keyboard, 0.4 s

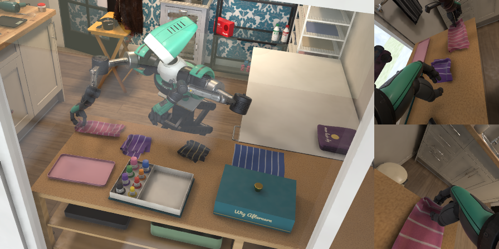R -488 1173 1560, 12 99 -2, -97 12 21, 19, tips 16 31 124, 23 64 125, 7 65 125, -10 40 65, -21 39 59. L -68 1073 1478, 0 100 1, 93 0 37, 19, tips 15 -30 124, 23 -63 125, 6 -64 125, -10 -40 66, -21 -39 59. Base. Camera 1993, 4 59 81, 100 -7 0

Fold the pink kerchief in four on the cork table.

R> d1 f2 s1 i1 j4 x8 thumb -1 -2 1 index 0 -1 0 middle 0 -1 0 ring 0 0 -3 little 0 0 -2
